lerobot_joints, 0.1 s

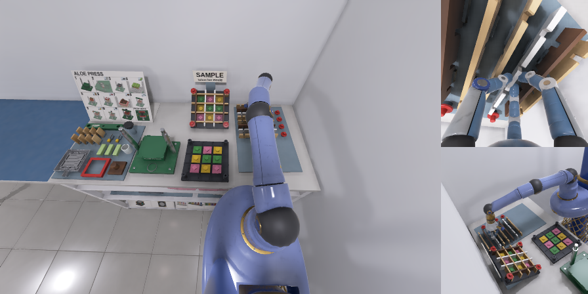R joints -8 72 -39 43 41 66 -21, 736 -56 47, 15 -1 -99, 99 3 15, 12, tips 0 -12 147, 13 7 147, -13 7 147. Torso joints 524. Base. Head 1 57. Camera 11 153 735, 54 1 -84, 2 -100 0
{"j1.pos": -8.3, "j2.pos": 72.5, "j3.pos": -39.4, "j4.pos": 42.7, "j5.pos": 41.5, "j6.pos": 65.7, "j7.pos": -20.7, "grip.pos": 8, "thumb_x.pos": 0.0, "thumb_y.pos": -12.1, "thumb_z.pos": 146.8, "index_x.pos": 12.9, "index_y.pos": 7.0, "index_z.pos": 147.1, "middle_x.pos": -12.9, "middle_y.pos": 6.9, "middle_z.pos": 147.2, "t1.pos": 524.0, "forward.pos": 0.0, "left.pos": 0.0, "turn_left.pos": 0.0, "pan.pos": 1.4, "tilt.pos": 57.0}

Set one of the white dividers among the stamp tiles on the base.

{"j1.pos": -9.5, "j2.pos": 71.0, "j3.pos": -39.9, "j4.pos": 46.4, "j5.pos": 42.0, "j6.pos": 64.6, "j7.pos": -22.0, "grip.pos": 0, "thumb_x.pos": 0.0, "thumb_y.pos": -0.6, "thumb_z.pos": 140.6, "index_x.pos": 9.9, "index_y.pos": 6.7, "index_z.pos": 145.7, "middle_x.pos": -7.0, "middle_y.pos": -4.4, "middle_z.pos": 142.0, "t1.pos": 523.0, "forward.pos": 0.0, "left.pos": -0.1, "turn_left.pos": 0.0, "pan.pos": 1.4, "tilt.pos": 57.0}
